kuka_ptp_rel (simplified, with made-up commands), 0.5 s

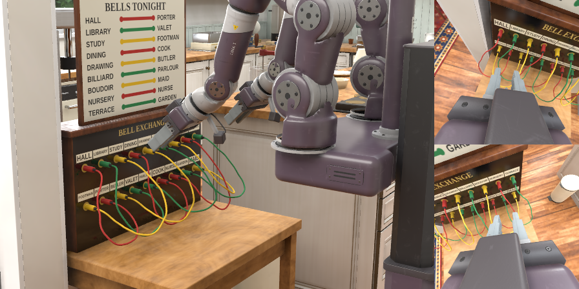R joints -10 5 35 127 23 -36 -6, 458 -171 301, 74 -10 -67, -14 -99 0, 27. L joints -10 -14 63 110 29 -28 -14, 453 169 294, 73 10 -67, 14 -99 0, 27. Torso joints 828. Base. Camera -532 1380 646, 55 -81 -22, -83 -56 1

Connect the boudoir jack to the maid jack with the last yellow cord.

END
